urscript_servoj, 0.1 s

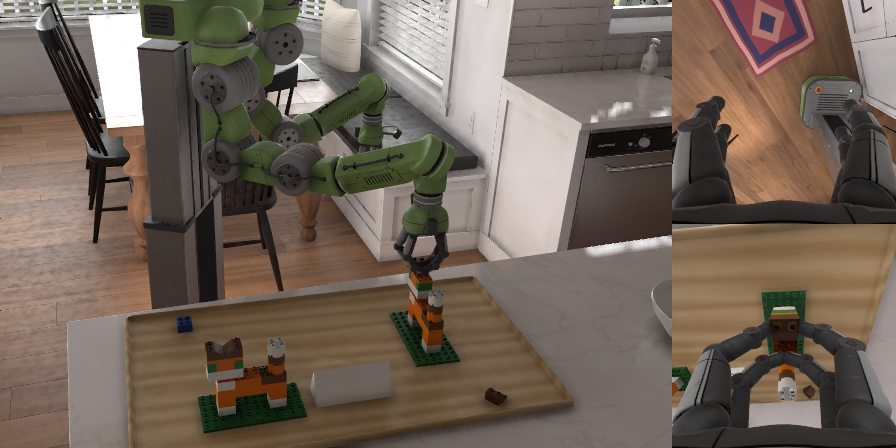R joints 13 2 76 35 120 150 82, 540 -295 160, -1 2 -100, 91 41 0, 24, tips 19 -19 145, 18 21 146, -18 5 140, -18 -5 140. L joints 40 -37 67 84 63 -151 112, 316 397 72, 0 0 -100, 0 -100 0, 126, tips 18 74 147, 18 -74 147, -18 -74 147, -18 74 147. Torso joints 824. Base. Camera 625 -1721 982, -17 87 -46, 98 20 3
servoj([0.2209, 0.0284, 1.3327, 0.6080, 2.0887, 2.6130, 1.4326]) # right
rq_move(206) # right
set_thumb([0.019, -0.019, 0.145]) # right
set_index([0.018, 0.021, 0.146]) # right
set_middle([-0.018, 0.005, 0.140]) # right
set_ring([-0.018, -0.005, 0.140]) # right
servoj([0.7034, -0.6462, 1.1742, 1.4600, 1.0928, -2.6349, 1.9599]) # left
rq_move(0) # left
set_thumb([0.018, 0.074, 0.147]) # left
set_index([0.018, -0.074, 0.147]) # left
set_middle([-0.018, -0.074, 0.147]) # left
set_ring([-0.018, 0.074, 0.147]) # left
set_torso([0.824])
set_base([0.000, 0.000, 0.0000])

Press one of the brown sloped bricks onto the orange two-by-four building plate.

servoj([0.2182, 0.0288, 1.3324, 0.6069, 2.0837, 2.6135, 1.4354]) # right
rq_move(233) # right
set_thumb([0.019, -0.020, 0.145]) # right
set_index([0.018, 0.020, 0.146]) # right
set_middle([-0.018, 0.004, 0.140]) # right
set_ring([-0.018, -0.004, 0.140]) # right
servoj([0.7025, -0.6459, 1.1745, 1.4597, 1.0925, -2.6348, 1.9607]) # left
